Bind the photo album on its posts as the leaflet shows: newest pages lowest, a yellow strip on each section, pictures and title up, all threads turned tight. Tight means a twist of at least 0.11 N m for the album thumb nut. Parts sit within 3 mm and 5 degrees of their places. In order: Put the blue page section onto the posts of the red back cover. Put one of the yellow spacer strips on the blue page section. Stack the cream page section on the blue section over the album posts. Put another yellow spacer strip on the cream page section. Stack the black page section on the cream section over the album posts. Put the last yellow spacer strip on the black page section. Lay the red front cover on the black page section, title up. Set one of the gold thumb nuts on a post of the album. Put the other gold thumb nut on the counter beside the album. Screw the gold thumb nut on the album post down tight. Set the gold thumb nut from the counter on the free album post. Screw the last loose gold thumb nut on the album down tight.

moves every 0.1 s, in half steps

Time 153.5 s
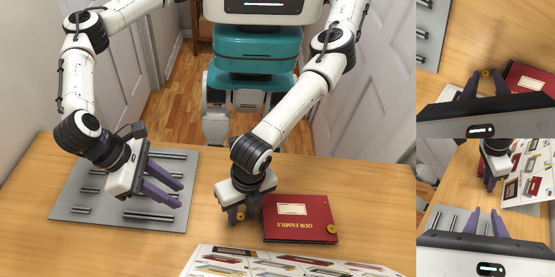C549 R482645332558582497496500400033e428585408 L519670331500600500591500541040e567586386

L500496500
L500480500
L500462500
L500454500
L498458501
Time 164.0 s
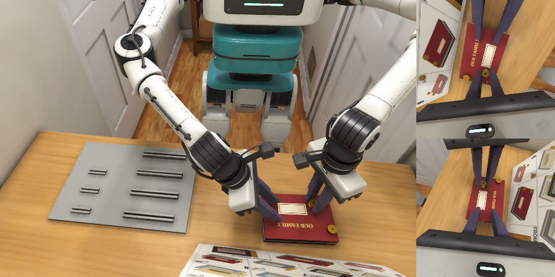C549 R539658330558582497496500400033e458591393 L563658334500600500466500594021e613563383

L540508513
L548508514
L542508512
L526508508
L508508502
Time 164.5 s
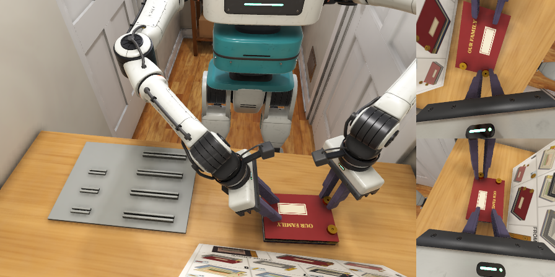C549 R539658330558582497496500400033e458591393 L573661337500600500466500594021e622562385

L500510500
L498510501
L500508500
L500510500
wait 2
L500506500
L499502498
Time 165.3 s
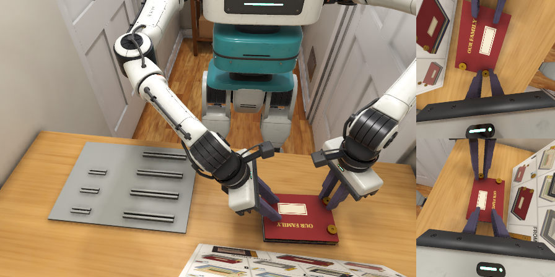C549 R539658330558582497496500400033e458591393 L572661337500600500466500594021e621563385

L502502499
hold
L501502502
L502502503
L500502504
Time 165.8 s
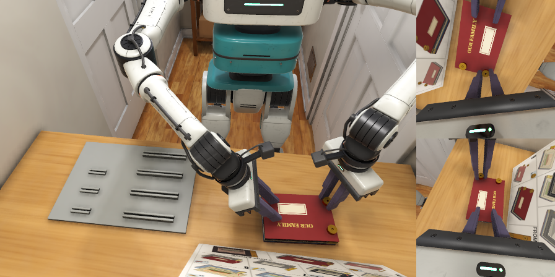C549 R539658330558582497496500400033e458591393 L573661337500600500466500594021e622562385

hold
L497502502
L496502500
L496502498
L498502497
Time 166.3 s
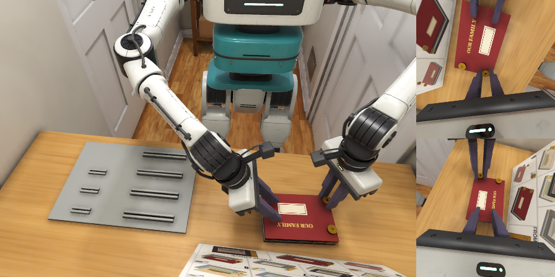C549 R539658330558582497496500400033e458591393 L572661338500600500466500594021e621562385

hold
L502502499
L503502501
L503504501
L500506500
